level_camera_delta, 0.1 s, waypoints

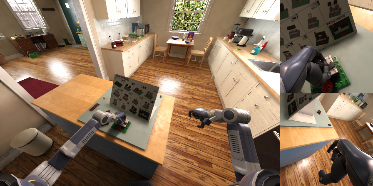R 354 540 337, 0 100 0, -31 0 95, 40, tips 15 9 116, 15 84 117, 6 44 75, -10 40 66, -22 39 59. L -126 650 392, 18 98 -7, -38 1 -92, 0, tips 18 -40 106, 19 -52 107, 6 -44 74, -10 -41 66, -21 -39 60. Base. Camera 1555, 0 66 75, 100 0 0

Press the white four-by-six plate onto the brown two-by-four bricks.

R499500501500501500501t500500500m500500500r500500499l500500500 L500503500499500500500t500498501i500501501m500500500r500500500l500500500 B500500500
